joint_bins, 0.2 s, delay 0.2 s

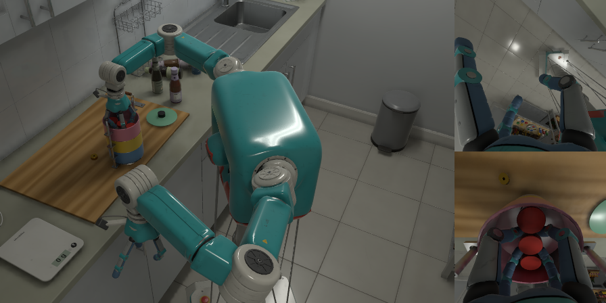R joints 67 75 -62 109 92 -88 -142, 431 -340 164, 0 0 -100, -98 -18 0, 38, tips 0 -25 123, 25 0 123, 0 27 123, -26 0 123. L joints 78 87 -52 119 -70 101 5, 363 344 299, 0 0 -100, 67 -74 0, 43, tips 0 28 123, 96 0 109, 0 -28 123, -96 0 108. Torso joints 521. Base. Camera 319 1006 1167, -16 -74 -66, -98 19 2

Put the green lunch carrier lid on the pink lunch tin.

130 128 129 128 129 126 128 94 128 128 128 128 128 128 128 128 128 128 128 128 128 128 128 128 128 128 128 87 128 128 128 128 128 128 128 128 128 128 128 128 128 128 128 128
